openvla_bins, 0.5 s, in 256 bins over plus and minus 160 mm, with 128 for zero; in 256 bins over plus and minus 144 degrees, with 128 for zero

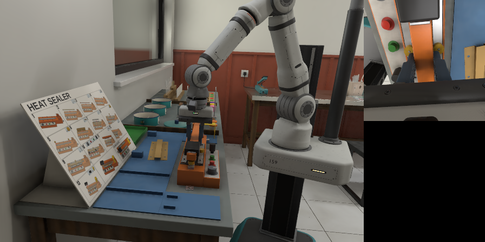R 43 70 893, -4 96 27, -99 -7 10, 27. Base. Camera 1201, 3 -96 -27

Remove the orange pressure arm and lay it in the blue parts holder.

117 77 118 128 128 128 0 128 128 128
